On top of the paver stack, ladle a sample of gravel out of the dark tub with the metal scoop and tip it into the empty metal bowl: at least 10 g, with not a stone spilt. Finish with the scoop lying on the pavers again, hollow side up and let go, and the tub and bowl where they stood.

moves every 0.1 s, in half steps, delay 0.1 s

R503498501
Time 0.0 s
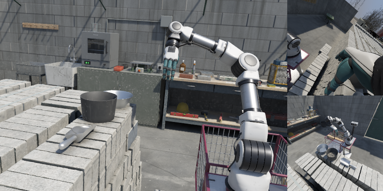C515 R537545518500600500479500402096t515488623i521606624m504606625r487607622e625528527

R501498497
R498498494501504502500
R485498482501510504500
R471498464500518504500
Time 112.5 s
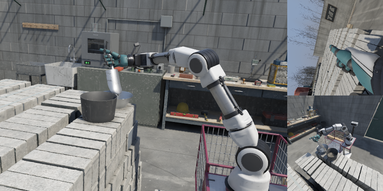C515 R454528539440484422421525556000t570593580i522541562m506539553r488541547e569521490

R557458437543498535500
R558468435543498535500
R560476434543500535500
R558484435543500535500
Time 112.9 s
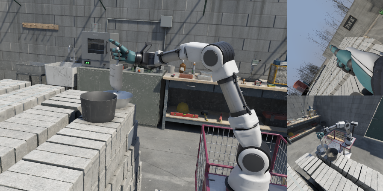C515 R467521523442495419420483558000t570593580i522541562m506539553r488541547e579514481

R557494437544498537500
R557504437544498537500
R556512440544498537500
R551520444543498535500
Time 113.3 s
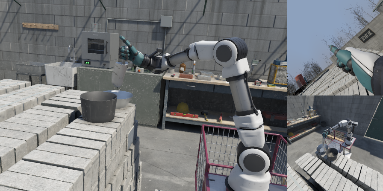C515 R476523512443504418427452549000t570593580i522541562m506539553r488541547e587510475

R546526452540498532500
R532522466530498523500
R520514479519498516500
R510506492510498509500
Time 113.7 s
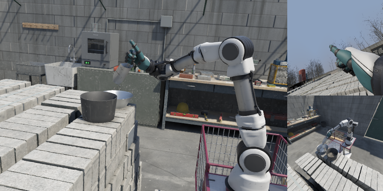C515 R483528504441511420438429535000t570593580i522541562m506539553r488541547e590509474

hold
hold
hold
hold
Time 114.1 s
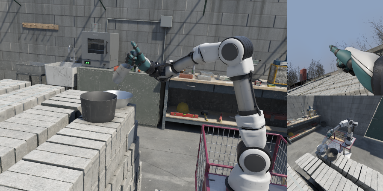C515 R483528503442512420439429534000t570593580i522541562m506539553r488541547e589509474

hold
R503498503
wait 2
R503496503
hold
R503496501502500499500
R503500490504498500500
